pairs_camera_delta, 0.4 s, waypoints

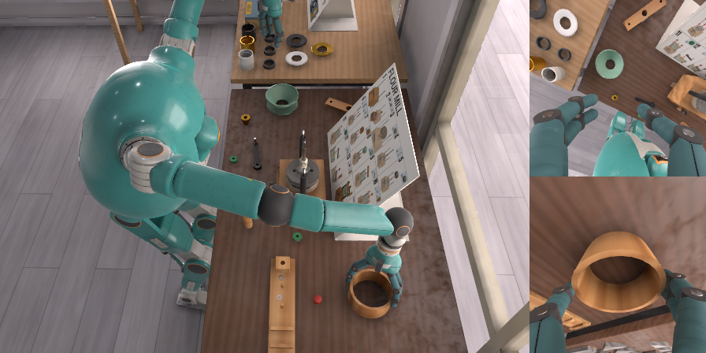R 287 300 1235, -13 82 56, 87 37 -33, 111, tips 0 -63 147, 12 65 148, -12 65 148. L 24 -443 1462, 4 62 78, 40 71 -58, 54, tips 0 36 145, 12 -35 146, -12 -35 147. Base. Camera 1221, -3 -62 -79

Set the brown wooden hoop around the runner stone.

R: position x=+0 y=-6 z=-7 grip=-17 thumb thumb_x=+0 thumb_y=+30 thumb_z=+1 index index_x=+0 index_y=-23 index_z=+2 middle middle_x=+0 middle_y=-24 middle_z=+2 | L: position x=+0 y=+0 z=+0 grip=+1 thumb thumb_x=+0 thumb_y=+1 thumb_z=+0 index index_x=+0 index_y=+0 index_z=+0 middle middle_x=+0 middle_y=+0 middle_z=+0 | base forward=+0 left=+0 turn_left=+0.0
